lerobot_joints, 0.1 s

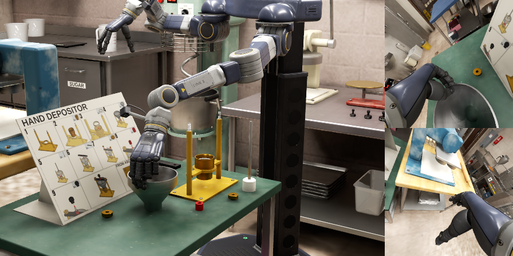R joints 61 95 -61 108 77 -90 45, 483 -238 1124, 0 0 -100, 100 0 0, 96, tips 15 -12 123, 21 106 124, 4 106 125, -13 107 122, -28 104 102. L joints 36 81 -99 24 70 -48 43, 693 515 874, 0 0 -100, -72 -69 0, 0, tips 16 -41 124, 25 -53 125, 7 -54 125, -10 -40 64, -21 -39 58. Torso joints 570. Base. Camera 1233 1873 1419, -44 -86 -26, -89 45 0
{"right_j1.pos": 60.9, "right_j2.pos": 95.4, "right_j3.pos": -61.3, "right_j4.pos": 107.9, "right_j5.pos": 76.6, "right_j6.pos": -90.0, "right_j7.pos": 45.3, "right_grip.pos": 100, "right_thumb_x.pos": 15.0, "right_thumb_y.pos": -12.0, "right_thumb_z.pos": 123.1, "right_index_x.pos": 21.1, "right_index_y.pos": 105.7, "right_index_z.pos": 124.2, "right_middle_x.pos": 4.0, "right_middle_y.pos": 106.3, "right_middle_z.pos": 125.3, "right_ring_x.pos": -12.5, "right_ring_y.pos": 106.7, "right_ring_z.pos": 121.6, "right_little_x.pos": -28.1, "right_little_y.pos": 104.4, "right_little_z.pos": 102.2, "left_j1.pos": 36.5, "left_j2.pos": 80.9, "left_j3.pos": -98.7, "left_j4.pos": 23.6, "left_j5.pos": 69.7, "left_j6.pos": -48.0, "left_j7.pos": 42.9, "left_grip.pos": 0, "left_thumb_x.pos": 15.5, "left_thumb_y.pos": -41.4, "left_thumb_z.pos": 124.0, "left_index_x.pos": 25.3, "left_index_y.pos": -52.5, "left_index_z.pos": 124.6, "left_middle_x.pos": 7.0, "left_middle_y.pos": -53.5, "left_middle_z.pos": 125.0, "left_ring_x.pos": -9.8, "left_ring_y.pos": -40.1, "left_ring_z.pos": 64.1, "left_little_x.pos": -21.0, "left_little_y.pos": -39.0, "left_little_z.pos": 57.6, "t1.pos": 570.1, "forward.pos": 0.0, "left.pos": 0.0, "turn_left.pos": 0.0}

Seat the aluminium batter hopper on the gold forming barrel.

{"right_j1.pos": 61.0, "right_j2.pos": 95.4, "right_j3.pos": -61.3, "right_j4.pos": 107.9, "right_j5.pos": 76.7, "right_j6.pos": -90.0, "right_j7.pos": 45.4, "right_grip.pos": 100, "right_thumb_x.pos": 14.9, "right_thumb_y.pos": -12.0, "right_thumb_z.pos": 123.1, "right_index_x.pos": 21.1, "right_index_y.pos": 105.6, "right_index_z.pos": 124.3, "right_middle_x.pos": 3.9, "right_middle_y.pos": 106.3, "right_middle_z.pos": 125.3, "right_ring_x.pos": -12.6, "right_ring_y.pos": 106.7, "right_ring_z.pos": 121.6, "right_little_x.pos": -28.1, "right_little_y.pos": 104.3, "right_little_z.pos": 102.2, "left_j1.pos": 36.5, "left_j2.pos": 81.1, "left_j3.pos": -98.7, "left_j4.pos": 23.8, "left_j5.pos": 69.7, "left_j6.pos": -48.2, "left_j7.pos": 42.9, "left_grip.pos": 0, "left_thumb_x.pos": 22.7, "left_thumb_y.pos": -85.3, "left_thumb_z.pos": 93.1, "left_index_x.pos": 17.8, "left_index_y.pos": -31.0, "left_index_z.pos": 112.5, "left_middle_x.pos": 4.3, "left_middle_y.pos": -30.9, "left_middle_z.pos": 109.7, "left_ring_x.pos": -9.9, "left_ring_y.pos": -40.2, "left_ring_z.pos": 61.2, "left_little_x.pos": -20.1, "left_little_y.pos": -39.5, "left_little_z.pos": 54.7, "t1.pos": 570.2, "forward.pos": 0.1, "left.pos": -0.1, "turn_left.pos": 0.0}
